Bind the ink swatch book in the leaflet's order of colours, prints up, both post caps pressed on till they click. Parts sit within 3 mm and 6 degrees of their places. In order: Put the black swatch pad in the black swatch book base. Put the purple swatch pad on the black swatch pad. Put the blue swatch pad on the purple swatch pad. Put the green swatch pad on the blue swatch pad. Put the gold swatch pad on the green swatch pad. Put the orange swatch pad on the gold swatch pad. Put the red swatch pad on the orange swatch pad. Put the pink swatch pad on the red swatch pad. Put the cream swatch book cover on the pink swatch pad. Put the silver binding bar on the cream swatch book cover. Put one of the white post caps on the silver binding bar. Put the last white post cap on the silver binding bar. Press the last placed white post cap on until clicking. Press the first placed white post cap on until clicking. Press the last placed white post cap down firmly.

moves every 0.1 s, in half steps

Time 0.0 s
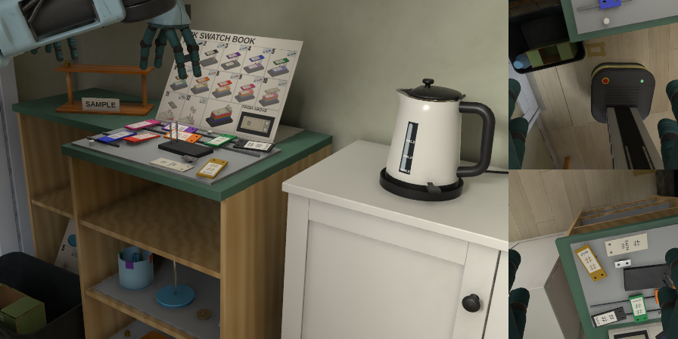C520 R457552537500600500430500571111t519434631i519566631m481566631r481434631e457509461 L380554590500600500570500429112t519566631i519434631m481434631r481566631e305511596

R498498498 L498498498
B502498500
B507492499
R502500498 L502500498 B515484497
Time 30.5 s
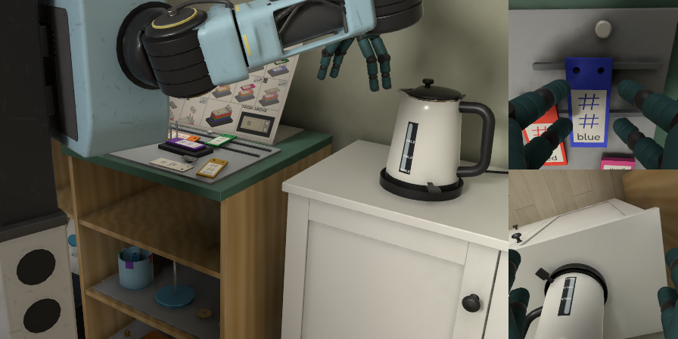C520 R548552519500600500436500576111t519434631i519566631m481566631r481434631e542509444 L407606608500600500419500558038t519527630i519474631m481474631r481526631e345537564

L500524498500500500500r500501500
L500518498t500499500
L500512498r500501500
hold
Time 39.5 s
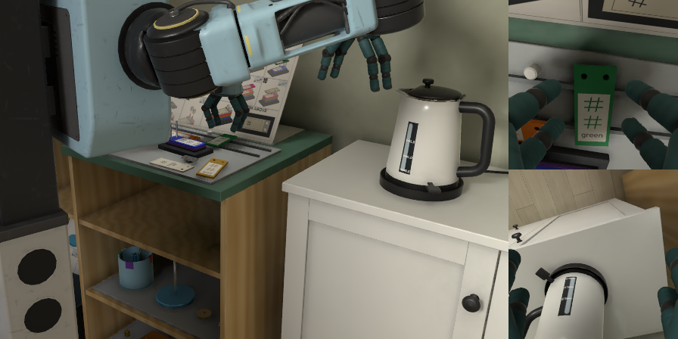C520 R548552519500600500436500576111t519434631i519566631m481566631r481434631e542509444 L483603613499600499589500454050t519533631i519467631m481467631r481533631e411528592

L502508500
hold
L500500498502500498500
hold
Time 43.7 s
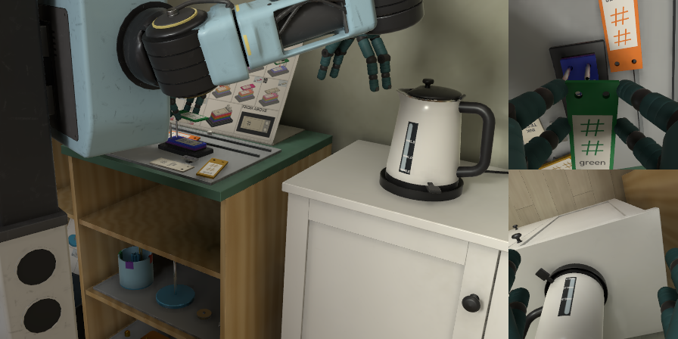C520 R548552519500600500436500576111t519434631i519566631m481566631r481434631e542509444 L456591596501600501573499569036t519525631i519473631m481473631r481526631e379524590

L482512486498476502500
L491512493
hold
hold
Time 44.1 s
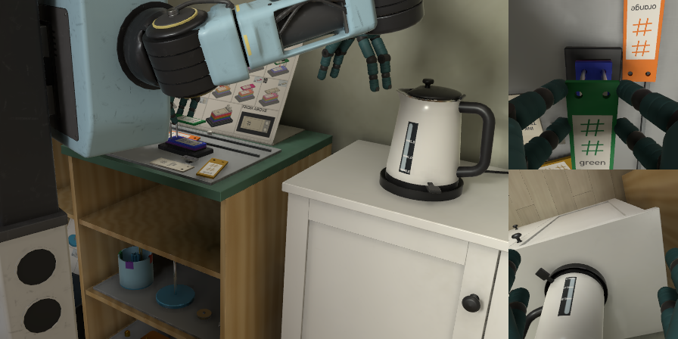C520 R548552519500600500436500576111t519434631i519566631m481566631r481434631e542509444 L453593595500600500562500579036t519525631i519473631m481473631r481526631e377525589

L500500498
hold
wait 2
L500502498
L500506498500502502500
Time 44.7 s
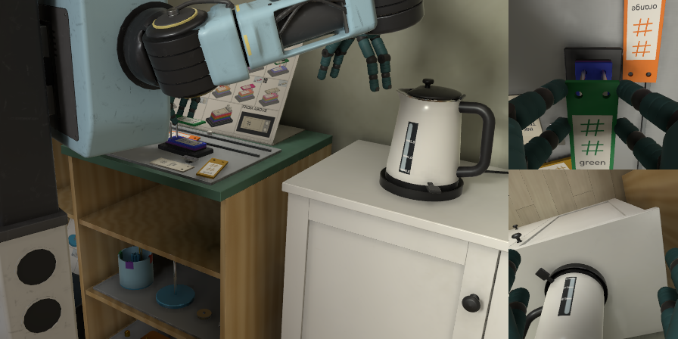C520 R548552519500600500436500576111t519434631i519566631m481566631r481434631e542509444 L453593595500600500562500579036t519525631i519473631m481473631r481526631e377525589

L500512500
L500514500
L500512498
L500512498
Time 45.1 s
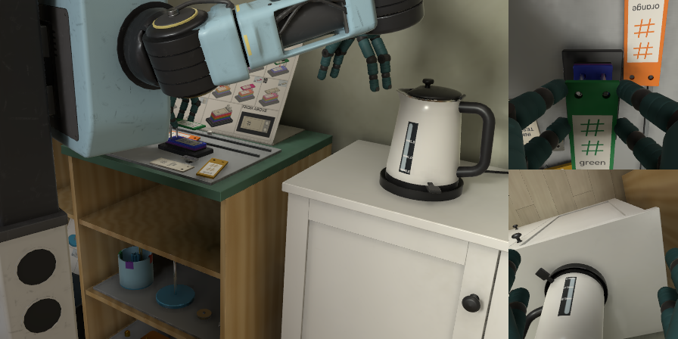C520 R548552519500600500436500576111t519434631i519566631m481566631r481434631e542509444 L453596595499600500562501578036t519525631i519473631m481473631r481526631e378526590

L499522496
L500534498
L500540498
L500540498
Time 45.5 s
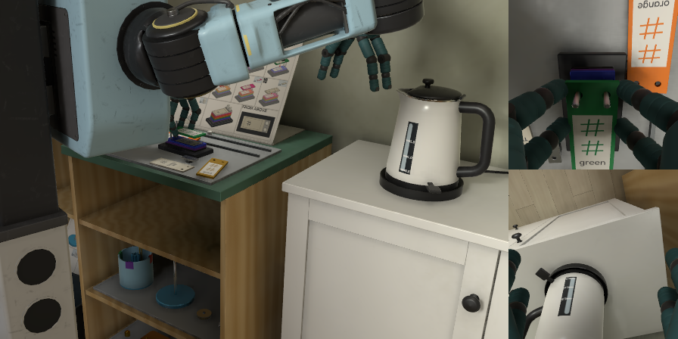C520 R548552519500600500436500576111t519434631i519566631m481566631r481434631e542509444 L453602595499600500562501578036t519525631i519473631m481473631r481526631e380527590

L498532498
L498520498
hold
L500502498
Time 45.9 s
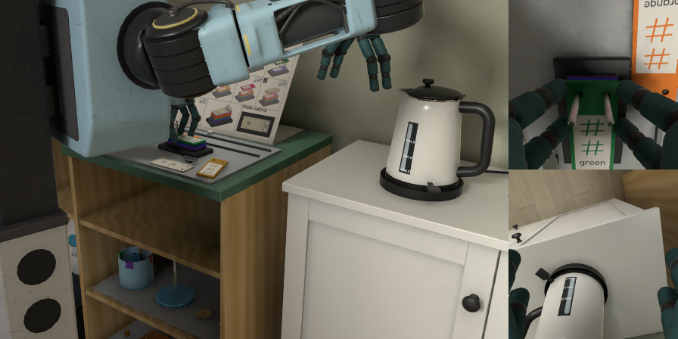C520 R548552519500600500436500576111t519434631i519566631m481566631r481434631e542509444 L453605595499600500562501578036t519525631i519473631m481473631r481526631e380528590

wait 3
Lt500493498i500513497m500512497r500489497
Lt500501500i500499500m500501500r500501500
Lt500502500i500498500m500498500r500502500
Lt500504500i500496500m500496500r500504500
Li500496500m500496500
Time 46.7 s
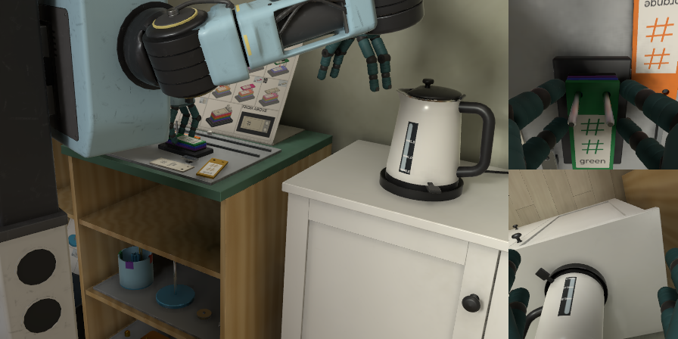C520 R548552519500600500436500576111t519434631i519566631m481566631r481434631e542509444 L453605595499600500562501578042t519528631i519470631m481471631r481528631e380528590

Li500497500
Lt500502500i500499500m500499500r500502500
hold
L500488498
L500470498
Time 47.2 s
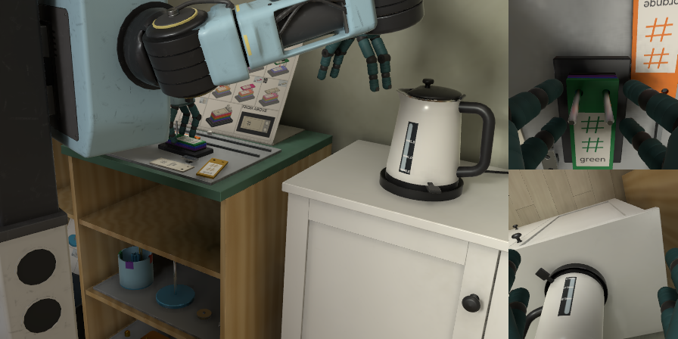C520 R548552519500600500436500576111t519434631i519566631m481566631r481434631e542509444 L453604595499600500562501578047t519531631i519468631m481469631r481531631e380528590

L500448498
L497426496
L501430492498504500500
L506450487498510500500
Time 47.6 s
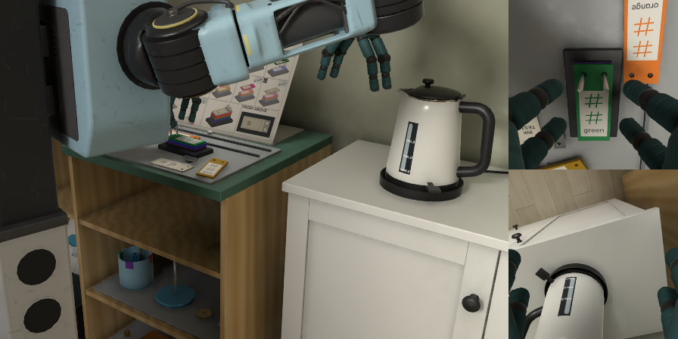C520 R548552519500600500436500576111t519434631i519566631m481566631r481434631e542509444 L453593594499600500563500577047t519531631i519468631m481469631r481531631e378526589

L518474471500524500500
L533490451500544500500e542484510
L550496428500566500500e557478514
L562498410500582500500
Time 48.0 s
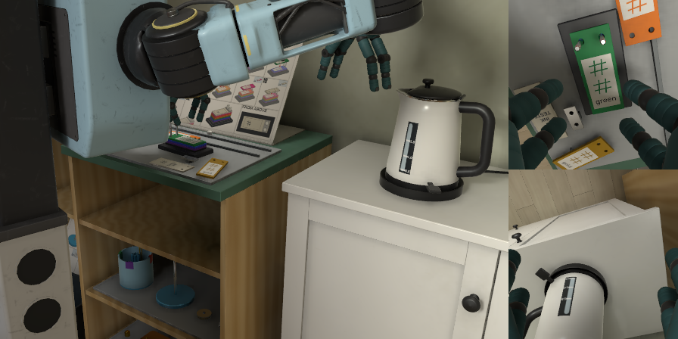C520 R548552519500600500436500576111t519434631i519566631m481566631r481434631e542509444 L458591587499600500579501561047t519531631i519468631m481469631r481531631e383523591

L569502401500592500500
L570508395500596498500
L568524397498592498500
L563544404498586498500
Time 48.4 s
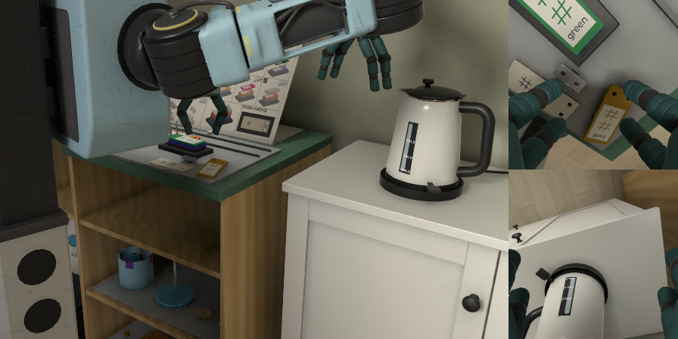C520 R548552519500600500436500576111t519434631i519566631m481566631r481434631e542509444 L472594568499600501600501503047t519531631i519468631m481469631r481531631e400521593

L553556420498572498500
L538552442500554498500
L521536465500532498500e544510494
L510518482e520502497
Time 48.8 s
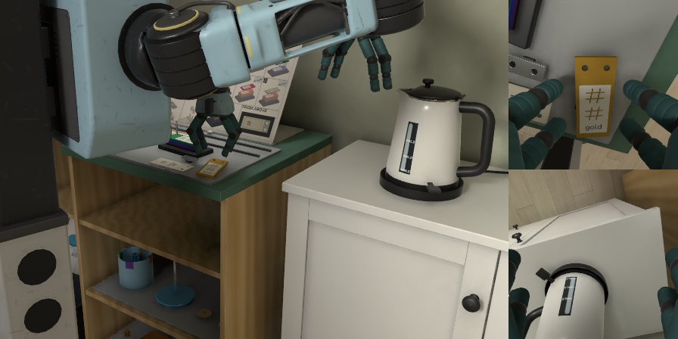C520 R549552519500600500436500576111t519434631i519566631m481566631r481434631e542509444 L479602559499600501596501474047t519531631i519468631m481469631r481531631e414524592

hold
L500502498500502498500
hold
hold
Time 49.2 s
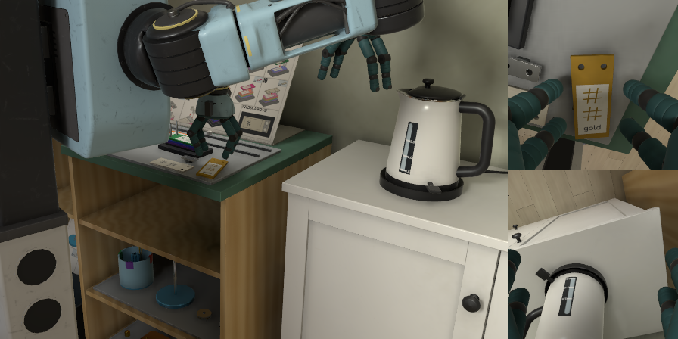C520 R548552519500600500436500576111t519434631i519566631m481566631r481434631e542509444 L479603559500600500596500471047t519531631i519468631m481469631r481531631e415524592

hold
L500508498505498509500t500498500i500504500m500504500r500496500
L501520496511498519500t500494499i500510498m500509498r500491498
L501530496511498519500t500498500i500503500m500503500r500497500
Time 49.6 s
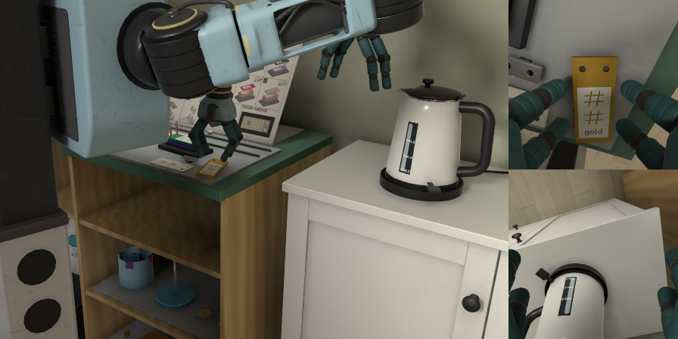C520 R548552519500600500436500576111t519434631i519566631m481566631r481434631e542509444 L479605558493600504596508472038t519528630i519473631m481473630r481526630e418524591

L499532496t500501500i500498500m500498500r500502500
L498526498r500504501
L498520498i500497500
hold
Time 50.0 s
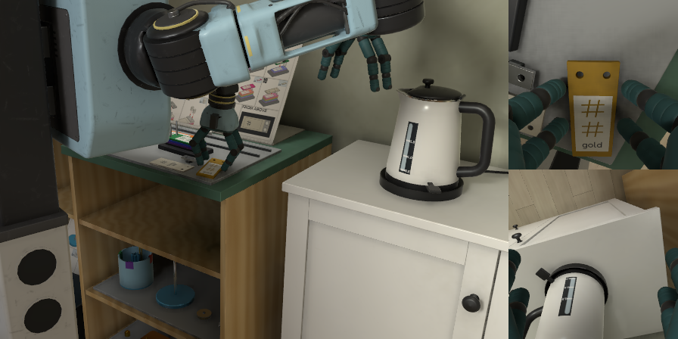C520 R548552519500600500436500576111t519434631i519566631m481566631r481434631e542509444 L479610558490599506596511473043t519530631i519470631m481470631r481529631e422526590

hold
hold
L498500498
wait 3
Lt500496500i500505500m500505500r500495500
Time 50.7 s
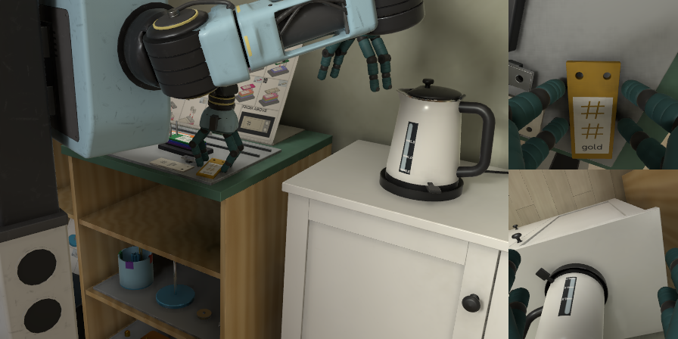C520 R548552519500600500436500576111t519434631i519566631m481566631r481434631e542509444 L479610558490599506596511473044t519530631i519470631m481470631r481529631e423526590

hold
Lt500496500i500505500r500495500
Lt500496500i500505500m500499500r500498500
Lt500499500i500503499m500503499r500496499
Lt500496499i500508498m500509498r500491498
Li500509498
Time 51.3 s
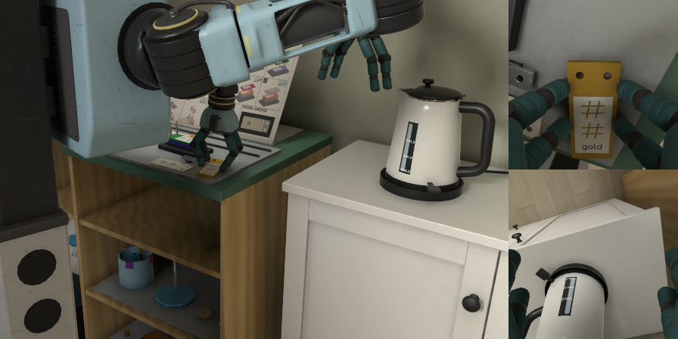C520 R548552519500600500436500576111t519434631i519566631m481566631r481434631e542509444 L479610558490599506596511473035t519526631i519475631m481475630r481525631e423526590

Lt500496499i500508498m500506499
L498502500t500495499i500508498m500507499r500493498
Lt500495500i500507499m500507499r500493499
Lt500495499i500508498m500508498r500492498
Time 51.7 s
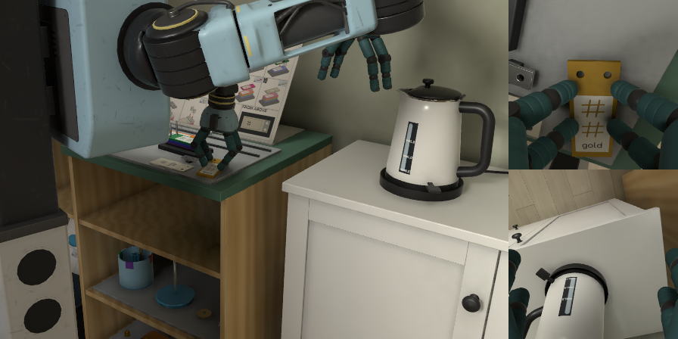C520 R548552519500600500436500576111t519434631i519566631m481566631r481434631e542509444 L479609558490599506596511473025t519521630i519480629m481480630r481520630e422526590

Lt500496499i500509498m500509498r500490497
L498498500m500510497
L498488500
L496466503500498500500
L491436507500492498500
